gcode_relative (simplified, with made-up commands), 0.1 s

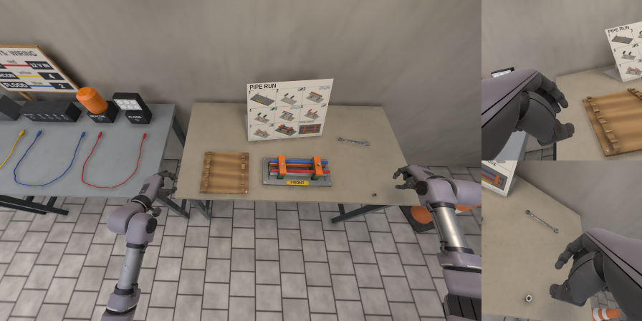R 485 -650 151, 1 0 -100, 95 -30 1, 14, tips 14 26 124, 22 66 125, 5 44 74, -11 40 66, -27 38 59. L 476 271 153, 34 -41 -84, -94 -15 -31, 26, tips 15 -26 124, 22 -67 125, 5 -68 125, -11 -40 66, -27 -37 60. Base. Head 0 63. Camera 224 -1 853, 46 0 -89, 0 -100 0

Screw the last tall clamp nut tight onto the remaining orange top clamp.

T1 G91 G1 X0.0 Y0.0 Z0.0 A0.0 B0.0 C0.0 S14.2
M100 (base) 0.9 -3.7 -0.6
